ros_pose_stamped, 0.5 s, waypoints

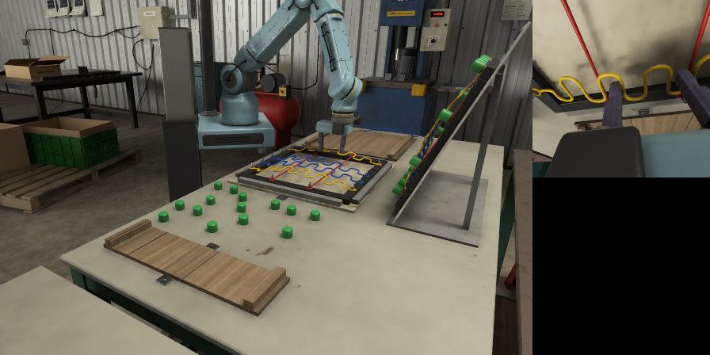R 345 -384 43, 0 0 -100, -78 63 0, 60. Base. Camera -49 -1451 375, 14 92 -36, 99 -15 0
pose: {position: {x: 0.3453, y: -0.3840, z: 0.0432}, orientation: {x: 0.430, y: -0.903, z: 0.000, w: 0.000}}
gripper: {position: 0.0601}
base: {forward: 0.0000, left: 0.0000, turn_left: 0.000}

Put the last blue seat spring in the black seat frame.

pose: {position: {x: 0.3611, y: -0.3729, z: 0.0619}, orientation: {x: 0.428, y: -0.904, z: 0.000, w: 0.000}}
base: {forward: -0.0002, left: -0.0002, turn_left: 0.000}
